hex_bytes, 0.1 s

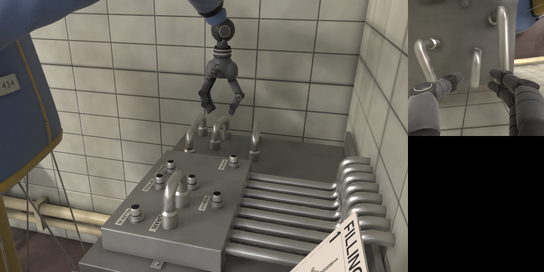R 60 412 1178, 0 100 0, -90 0 43, 55, tips 0 -40 176, 15 38 178, -15 38 178. Camera 550, 0 40 91, 100 0 0

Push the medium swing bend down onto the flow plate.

801802808800800801AD58008368008007CE8028007CE802
